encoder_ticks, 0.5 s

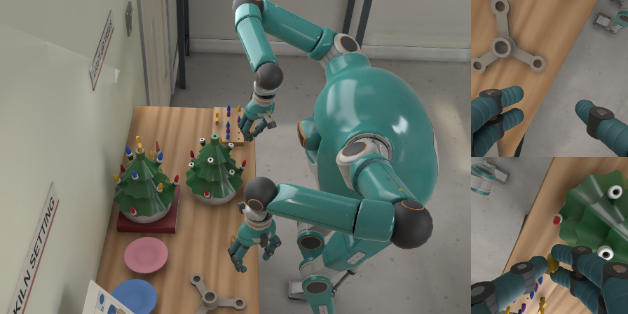R joints 130 39 -79 119 107 -90 78, 330 2 200, 14 -12 -98, 87 50 6, 2, tips 0 -10 146, 12 10 147, -12 8 147. L joints 80 124 -58 120 -66 85 -135, 328 452 201, 0 0 -100, -91 -42 0, 48, tips 0 33 146, 12 -32 147, -12 -32 147. Torso joints 437. Base. Camera 402 1207 1282, -2 -71 -70, -100 -2 4
3526,2488,1153,3403,3268,1029,2931,2,0,-10,146,12,10,147,-12,8,147,2959,3456,1388,3416,1301,3010,516,48,0,33,146,12,-32,147,-12,-32,147,437,0,0,2048

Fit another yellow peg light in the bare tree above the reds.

3548,2289,1134,3143,3215,984,2748,0,0,-9,145,12,7,146,-12,7,146,2959,3456,1388,3417,1301,3009,516,48,0,33,146,12,-32,147,-12,-32,147,437,0,0,2048
